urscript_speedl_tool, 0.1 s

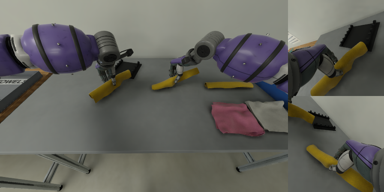R 158 324 446, 0 100 0, -40 0 92, 22, tips 20 23 125, 19 63 126, 4 58 126, -13 54 121. L -168 320 419, 0 100 0, 62 0 -78, 22, tips 20 -22 125, 20 -61 126, 3 -57 127, -13 -53 122. Base. Head 0 46. Camera 1238, 0 72 70, 100 0 0

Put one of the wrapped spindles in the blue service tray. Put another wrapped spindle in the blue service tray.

speedl(in_tool([0.002, -0.001, 0.062, 0.00, 0.00, 0.00]), a=5) # right
rq_move(234) # right
set_thumb([0.000, 0.000, 0.000]) # right
set_index([0.000, 0.000, 0.000]) # right
set_middle([0.000, 0.000, 0.000]) # right
set_ring([0.000, 0.000, 0.000]) # right
speedl(in_tool([0.000, 0.000, 0.000, 0.00, 0.00, 0.00]), a=5) # left
rq_move(234) # left
set_thumb([0.000, 0.000, 0.000]) # left
set_index([0.000, 0.000, 0.000]) # left
set_middle([0.000, 0.000, 0.000]) # left
set_ring([0.000, 0.000, 0.000]) # left
set_base([0.000, 0.000, 0.00])
set_head([0.00, 0.00])
